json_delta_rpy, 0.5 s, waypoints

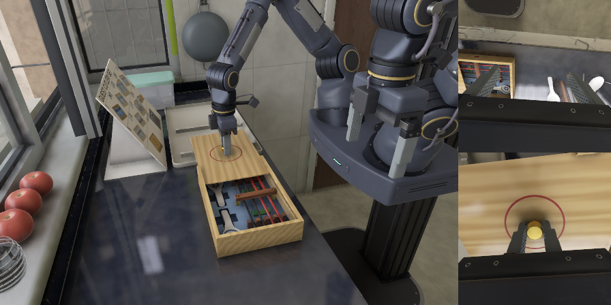R 478 -72 71, 0 -1 -100, 0 100 -1, 25. L 311 347 276, 0 0 -100, 0 100 0, 110. Base. Camera 639 733 557, -18 -84 -52, -97 23 -4

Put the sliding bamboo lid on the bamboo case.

{"right": {"position": {"x": 0.5, "y": 147.7, "z": 0.3}, "rotation": {"roll": 0.0, "pitch": -0.1, "yaw": 0.1}, "grip": 0.00}, "left": {"position": {"x": 0.0, "y": 0.7, "z": -0.3}, "rotation": {"roll": 0.0, "pitch": -0.1, "yaw": 0.0}}}
